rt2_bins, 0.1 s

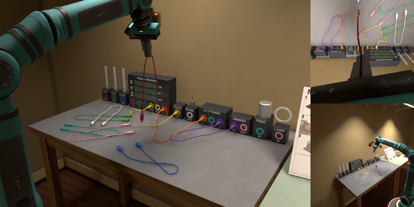R 615 192 362, 27 21 -94, -59 81 1, 3. Camera 23 -783 561, 50 80 -34, 84 -54 -3

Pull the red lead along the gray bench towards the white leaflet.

0 128 128 128 128 128 128 255
